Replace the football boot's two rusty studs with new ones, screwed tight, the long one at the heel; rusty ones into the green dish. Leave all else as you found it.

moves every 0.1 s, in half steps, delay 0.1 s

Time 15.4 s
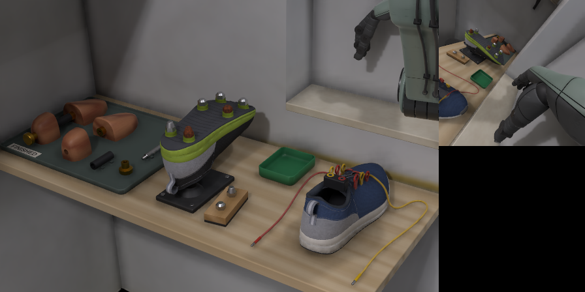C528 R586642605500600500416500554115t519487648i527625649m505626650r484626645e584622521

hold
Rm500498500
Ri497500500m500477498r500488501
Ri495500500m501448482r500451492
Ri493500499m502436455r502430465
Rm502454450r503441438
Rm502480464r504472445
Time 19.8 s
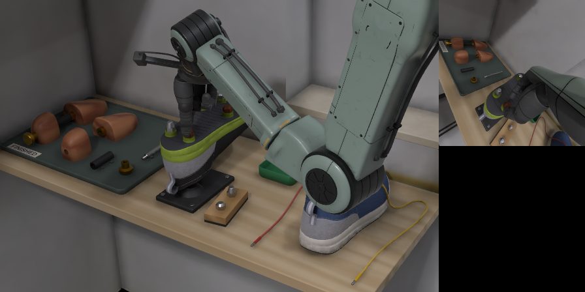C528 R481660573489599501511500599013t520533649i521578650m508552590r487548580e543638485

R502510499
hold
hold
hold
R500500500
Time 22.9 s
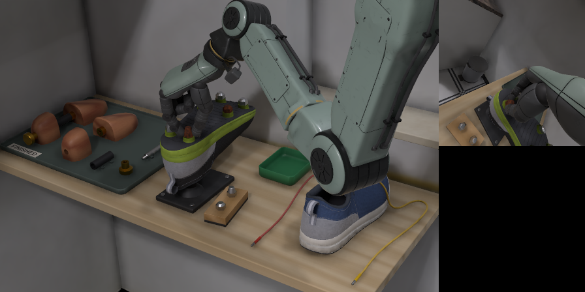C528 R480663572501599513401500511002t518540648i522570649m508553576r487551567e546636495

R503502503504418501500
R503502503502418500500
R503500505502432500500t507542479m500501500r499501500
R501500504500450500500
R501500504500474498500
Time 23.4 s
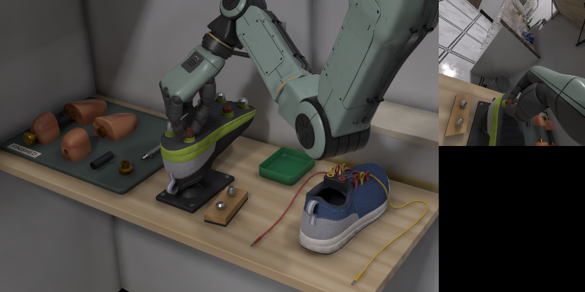C528 R481663572489598514418499442002t518541648i522570649m508553576r487551567e541630510

R500500502500492498500
hold
hold
Rt505531487i506470486
R500500502500506498500t501509497i501491497
R500500502500522498500t500499500i500501500
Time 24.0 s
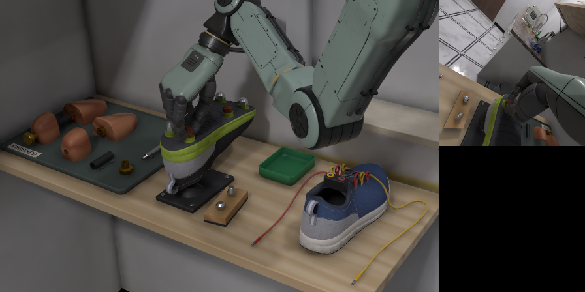C528 R481663572488598513426500433003t519540648i521570649m508554576r486552567e540628513

R500500502500540500500
R500500502498564500500
R498500500497580497500t500499500i500500499
R498498500497584497500t500497500i500502500
R498498501494580499500t500494500i499505500m500500502r500498504
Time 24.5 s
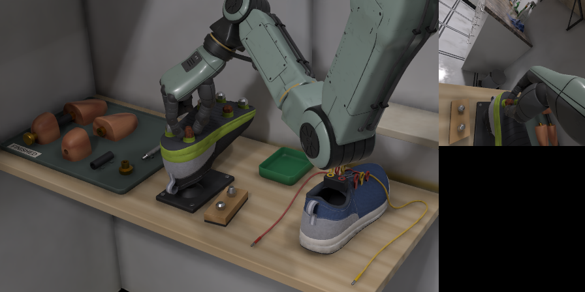C528 R481663573496599515404500472007t519538648i521574650m508554576r486552567e544633503

R500500502493578502500t501494500i499506500m500501505r500499506
R500500502493576502500t501497500m500499506r501499506
R500500502491574504500t501500500i500501500m500499509r501499507
R500500502491572504500
R500502500490572506500t500501501m500500506r500498505
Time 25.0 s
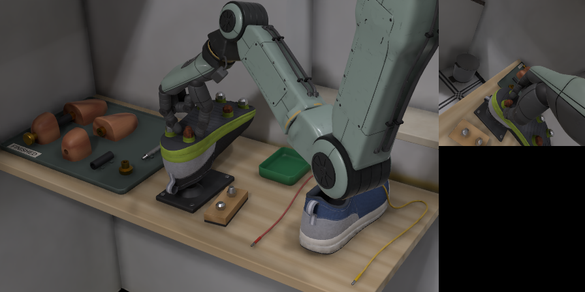C528 R481662573503600506410500545015t519532648i520580650m508553583r487550575e547638491

R502500500492570508500
R504500501494568509500i499500501
R502500500496568509500
R500500500496568509500
R500502498498570510500m499500501
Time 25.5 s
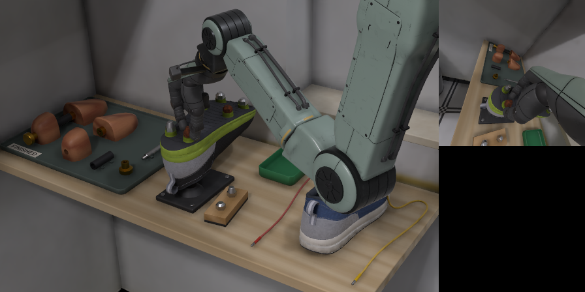C528 R481662573496600498457500590014t520533649i520579650m508553589r487548579e547639485

R502502499498570510500
R502502499500570510500
R500500498500572508500
R499502496501574506500
R499502496503578505500
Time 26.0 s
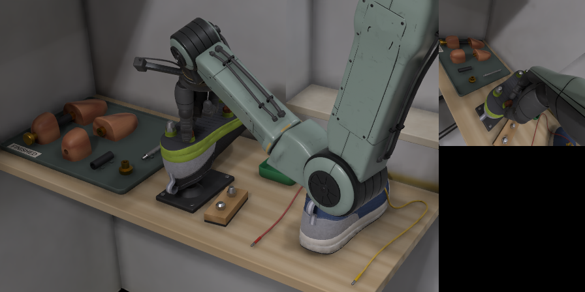C528 R481663573486599503523500597014t520533649i520579651m508553590r487548579e543638484

R497502497501580502500
R497502497500566500500
R499502498500550500500
R500502500500528500500
R500500500
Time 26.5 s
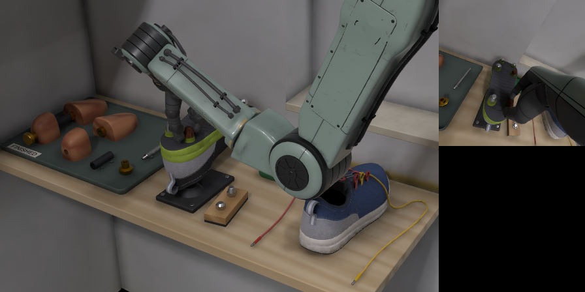C528 R481663573488598514577500564014t520533649i520579651m508553590r487548579e530634490

hold
R500498498498500500500
R500500500
Rt500502500i501497500
Rt500506500i501493500
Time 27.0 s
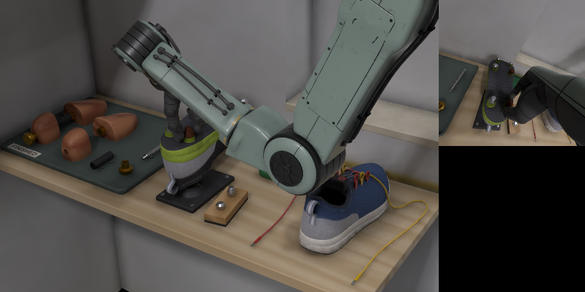C528 R481663572489598514580500560014t520533649i520579651m508553590r487548579e529633491

R500500500500498500500
Rt500506500i501493500
R500500500500498500500t500501499i500497499
Rt500508497i501491497m500500499r500500499
R500500500500496500500t501515495i502485494m501500496r500500497
